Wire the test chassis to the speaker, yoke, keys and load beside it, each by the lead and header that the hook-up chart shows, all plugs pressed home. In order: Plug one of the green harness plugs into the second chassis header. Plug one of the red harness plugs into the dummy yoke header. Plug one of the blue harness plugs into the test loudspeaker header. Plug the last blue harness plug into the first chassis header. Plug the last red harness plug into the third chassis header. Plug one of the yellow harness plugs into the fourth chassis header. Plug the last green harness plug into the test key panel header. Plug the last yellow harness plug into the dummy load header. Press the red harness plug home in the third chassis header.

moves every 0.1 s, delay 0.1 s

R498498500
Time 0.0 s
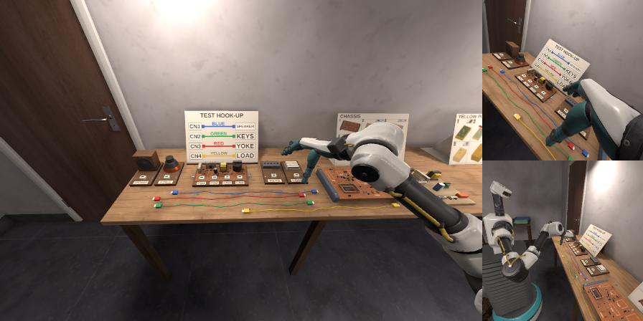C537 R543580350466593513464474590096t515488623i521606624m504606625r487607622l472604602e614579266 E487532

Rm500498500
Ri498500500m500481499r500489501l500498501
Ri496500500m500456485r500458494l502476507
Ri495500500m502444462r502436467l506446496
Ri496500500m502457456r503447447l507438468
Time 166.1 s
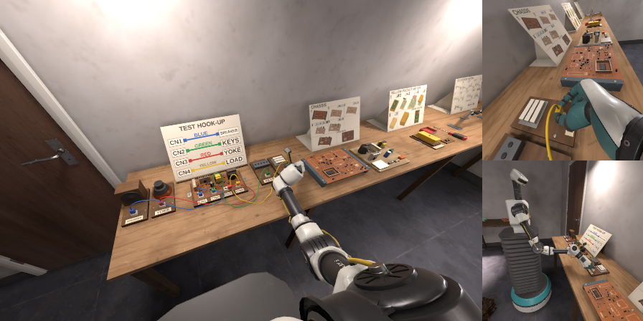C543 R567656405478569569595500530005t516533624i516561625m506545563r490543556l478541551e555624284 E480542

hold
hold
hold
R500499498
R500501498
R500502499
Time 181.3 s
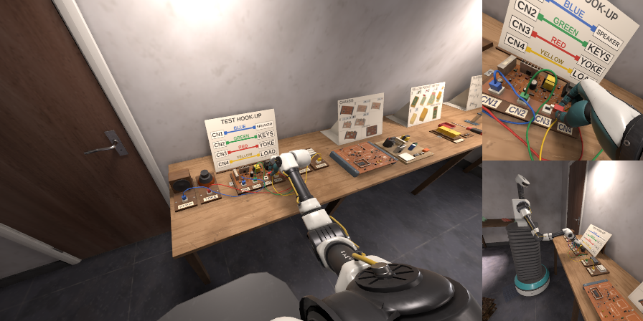C543 R540654392484599500476496597000t515537625i516559626m507545563r490542556l478542551e561619289 E480542

R497498499505499485500
R497498500506498484500
R498499499506498485500
R498500499505498485500
R498500498505499484500
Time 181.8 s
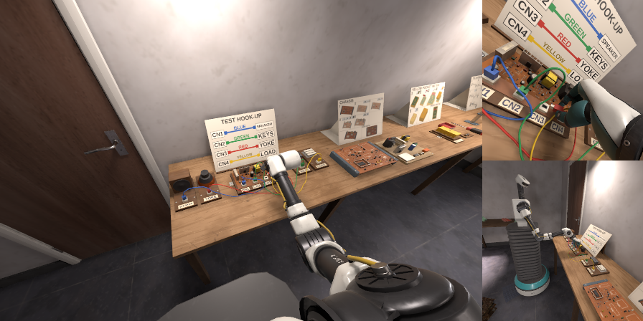C543 R540654392509599509472494596000t515537625i516559626m507545563r490542556l478542551e552623288 E480542

R497500499505499484500
R497500498505498485500
R498500499506498485500
R498501498506499484500
R498502499505499484500
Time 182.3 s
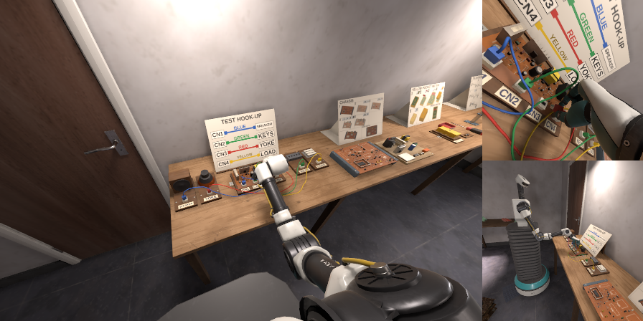C543 R541655393535592518468494595000t515537625i516559626m507545563r490542556l478542551e543626285 E480542

R497501499505498485500
R498500499505498487500
R498501498504499490500
R499500499502500494500
hold
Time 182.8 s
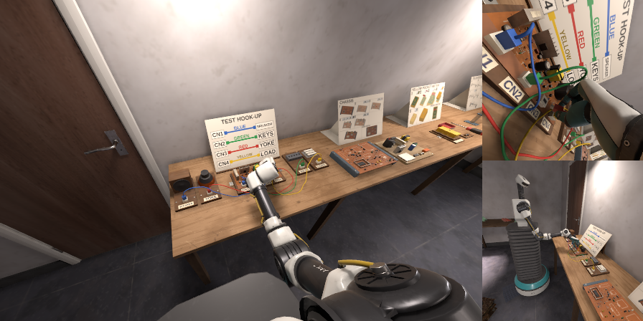C543 R541656393554581525465494593000t515537625i516559626m507545563r490542556l478542551e536627281 E480542

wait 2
R500499499
R500501499
R500503499
R499504499
R499504499
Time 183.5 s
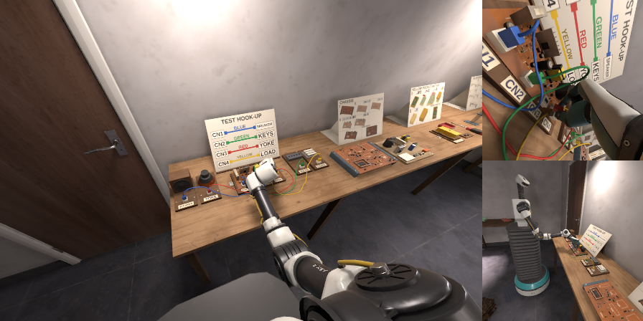C543 R541657393555579525465495594000t515537625i516559626m507545563r490542556l478542551e535627281 E480542

R498502498
R497499498
R496497497
R495496497
R495496497
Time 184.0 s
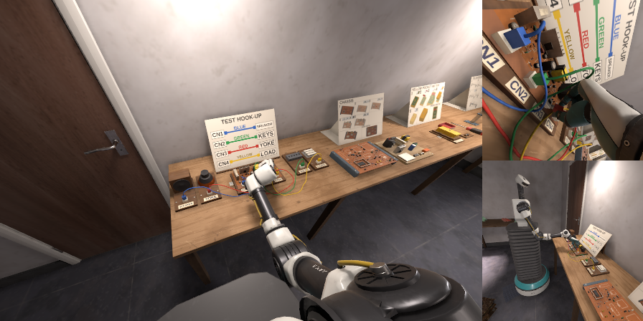C543 R540658393555579525465495594000t515537625i516559626m507545563r490542556l478542551e534628281 E480542

R494496497
R494496497
R494496497
R495497498
R496497498
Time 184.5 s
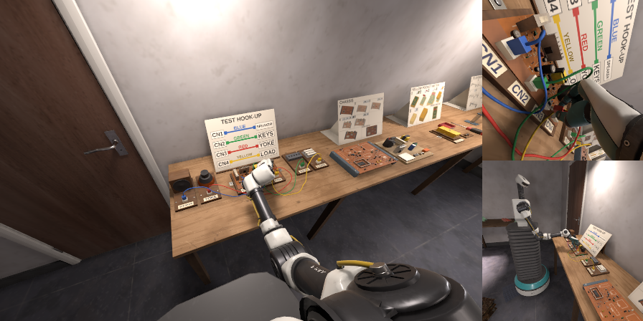C543 R538657392556579525465495594000t514538625i516559626m507545563r490542556l478542551e533628280 E480542

R497498498
hold
hold
hold
hold
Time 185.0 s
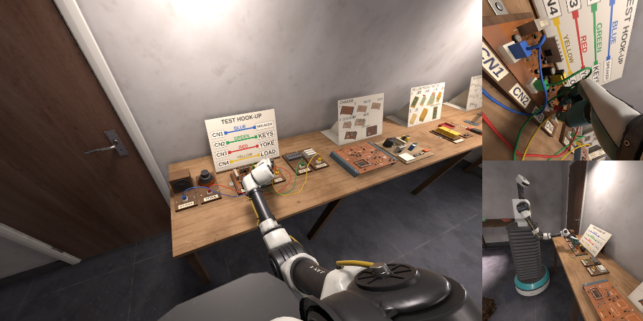C543 R537657392555579525465495593000t514538625i516559626m507545563r490542556l478542551e532628280 E480542

hold
hold
hold
hold
R501498499
R503497500
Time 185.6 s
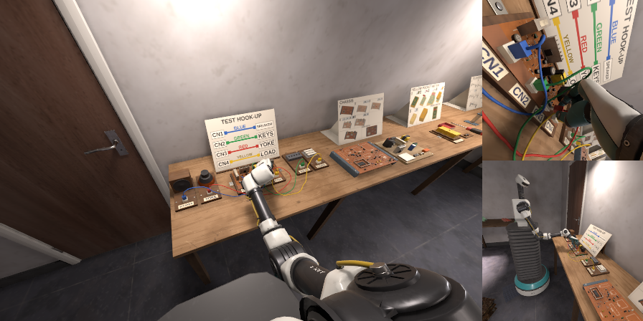C543 R537657392555579525465495594000t514538625i516559626m507545563r490542556l478542551e532628280 E480542

R505497501
R505498501
R504499501
R502502500
R500503499
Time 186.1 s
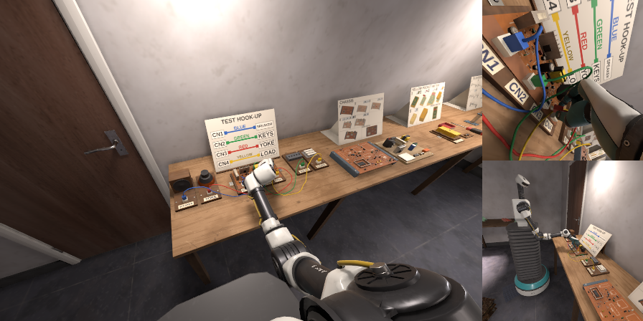C543 R539657393555579525465495594000t514538625i516559626m507545563r490542556l478542551e534628281 E480542

R498502498
R496500498
R496499498
R496498498
R496497497
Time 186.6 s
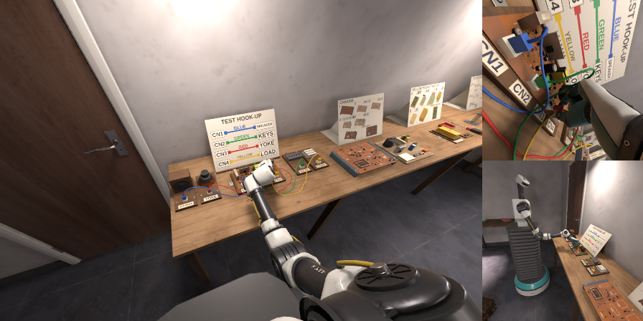C543 R539659392555579525465495594000t514538625i516559626m507545563r490542556l478542551e534628280 E480542

R495497497
R495497497
R495497498
hold
hold
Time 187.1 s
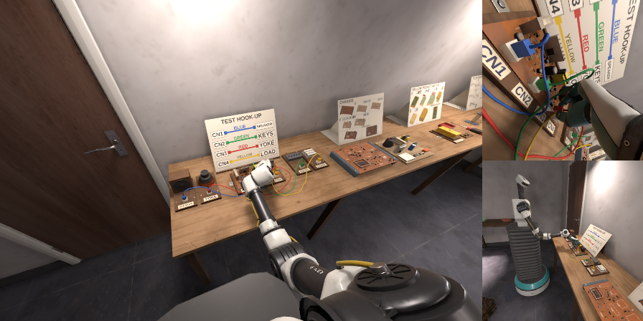C543 R537658392556579525465495594000t513538625i516559626m507545563r490542556l478542551e532628280 E480542

hold
R500497499
R501496499
R501493499
R499491499
R498490499
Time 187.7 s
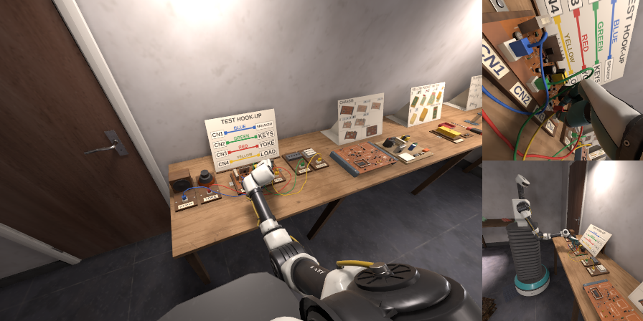C543 R538658392556579525465495594000t514538625i516559626m507545563r490542556l478542551e533628280 E480542

R497492498
hold
R499497499
hold
hold
hold
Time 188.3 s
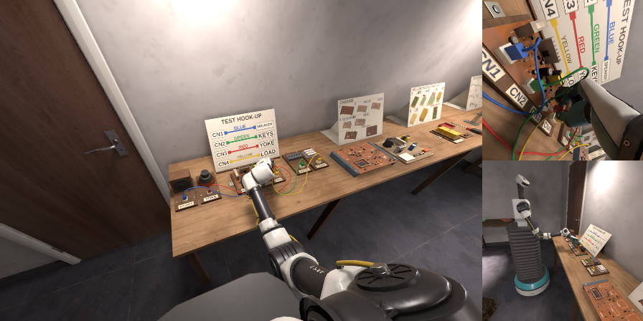C543 R537655392555579525465495594000t514538625i516559626m507545563r490542556l478542551e532628280 E480542

Rt503520492i503479491
R499498498501500499500t503521492i503478491
R497499498503502496500t503522492i504478491
R495499497505505493500
R494499496506506491500
R494499497506506491500
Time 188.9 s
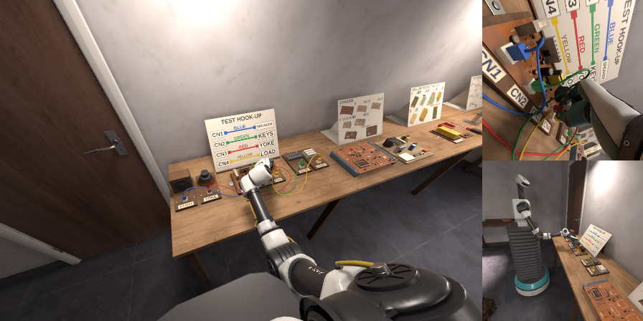C543 R536655391560576526468493594000t514538625i516558626m507545563r490542556l478542551e530628279 E480542

R496499498504503494500
hold
hold
hold
R497499498501499500500
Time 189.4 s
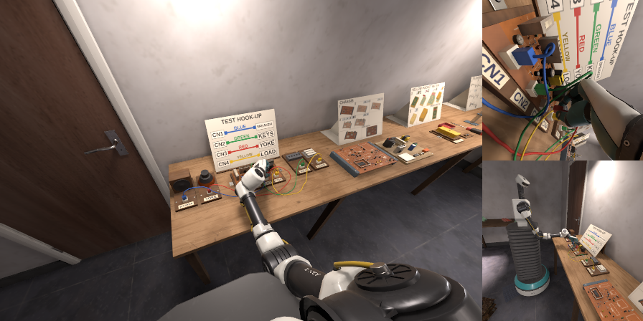C543 R535655391568569527472490595000t514538625i516559626m507545563r490542556l478542551e527628278 E480542

R494500497501498500500
R494501497
R496502498
R498502498
R499502499
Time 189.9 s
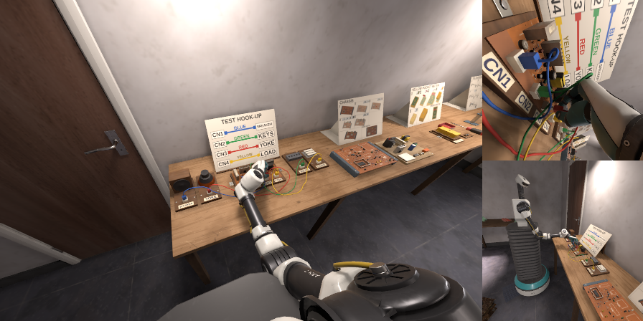C543 R533656391567568529470490595000t514538625i516559626m507545563r490542556l478542551e526628277 E480542

R500502498
R500502498501501501500
R499503498502502501500
R499503498502502501500
hold
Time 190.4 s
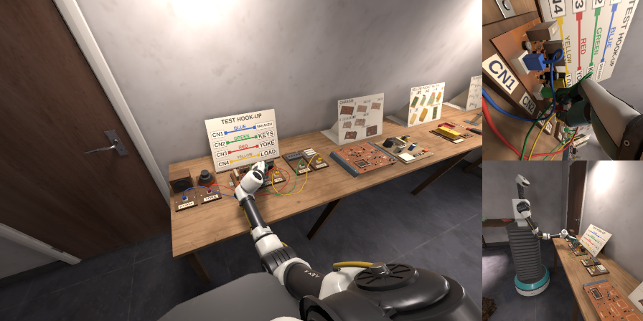C543 R533658391567569529471488595000t513538625i516559626m507545563r490542556l478542551e526629277 E480542

R499502498500501500500
hold
hold
hold
R499503497500501500500
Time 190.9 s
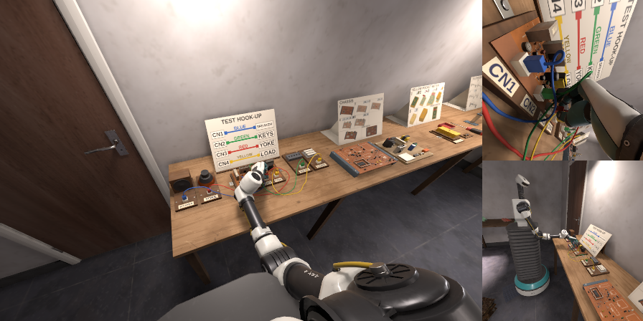C543 R533658391567568529473487595000t512538625i516559626m507545563r490542556l478542551e526628277 E480542

R498504497501502501500
R498505497502502501500t505520493i504479492
R498506497502502501500
R498508496501502501500
R498507496500502501500
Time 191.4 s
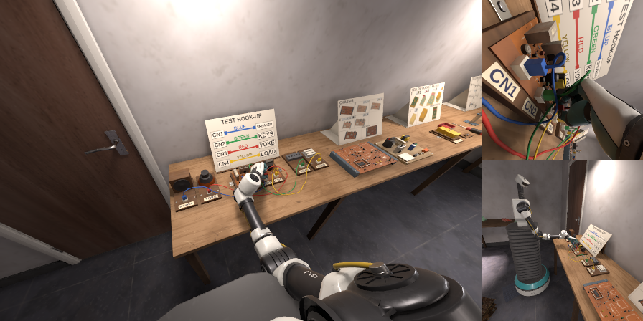C543 R532658391567568530476482595000t511541624i521560627m507545563r490542556l478542551e526629277 E480542

R499507496
hold
hold
hold
R501503496498499500500t507512496i497478492
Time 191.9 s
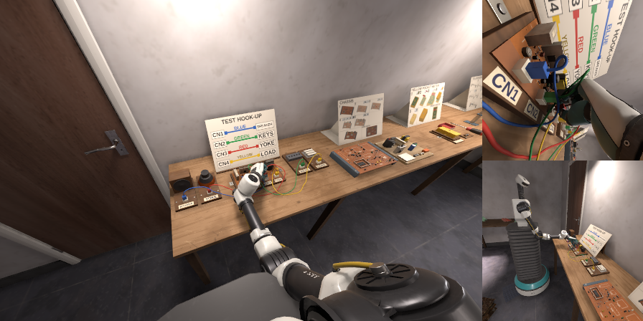C543 R532659391567568529477481596000t510544623i522561627m507545563r490542556l478542551e526629277 E480542

R501501496496498499500t506511496i496479492
R502500497496497499500t506510497i497480493
R502498498497498499500
R501498498498499499500t507512496
Ri503481494
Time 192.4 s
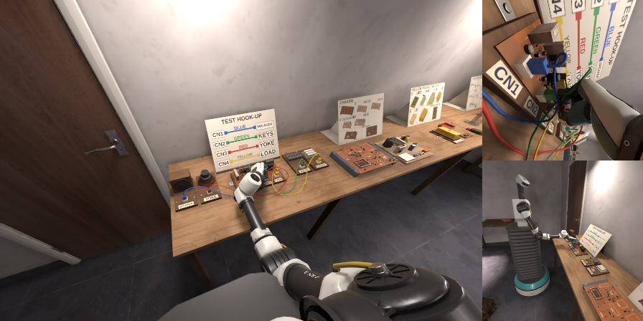C543 R532658390567568529474485595000t510540624i515560627m507545563r490542556l478542551e526629276 E480542

hold
hold
R500501498500501501500
R501503497501502501500i503483494
R501504497502502501500
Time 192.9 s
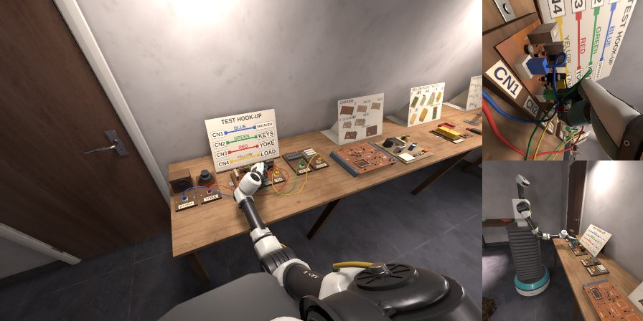C543 R532658390567569529474485596000t510539624i515560627m507545563r490542556l478542551e526629277 E480542

R501505496502502501500t506514496
hold
hold
R501504498
hold
hold
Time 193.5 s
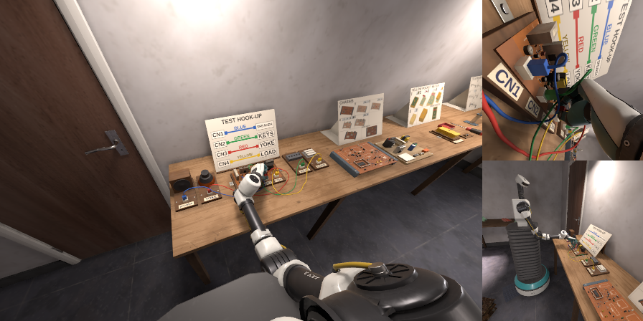C543 R532659390567568530476482595000t510539624i516560627m507545563r490542556l478542551e526629276 E480542

R501505498500501500500
R502506499500502500500
R502507499500502501500
R502508498501502501500
R502508498
R502508498499501500500
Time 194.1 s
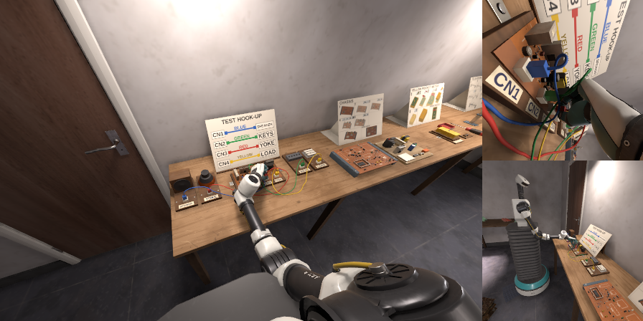C543 R533659390567568530479479595000t510539624i516560627m507545563r490542556l478542551e526629277 E480542

hold
hold
R503508499499501501500t507516495i503480493
R503509499
R504510499499501501500
